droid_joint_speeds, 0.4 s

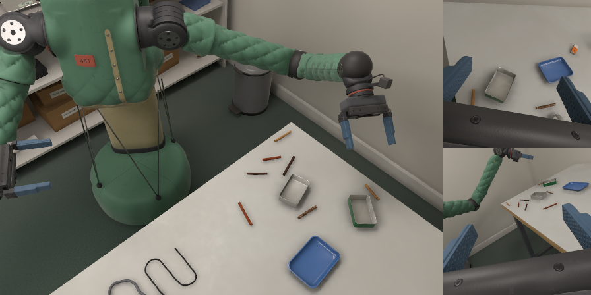R joints 41 21 -14 117 -71 76 -24, 655 -51 259, -14 99 -7, 99 13 -10, 110. L joints -9 64 44 112 -112 68 12, 649 755 220, 87 4 -49, 9 -99 9, 110. Torso joints 509. Camera 1217 294 949, -63 8 -77, 12 99 0

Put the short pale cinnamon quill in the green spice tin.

[0.00, 0.00, 0.00, 0.00, 0.00, 0.00, 0.00, 0.00, -0.34, 0.11, -0.08, -0.11, -0.28, -0.09, 0.29, 0.00, -0.001]
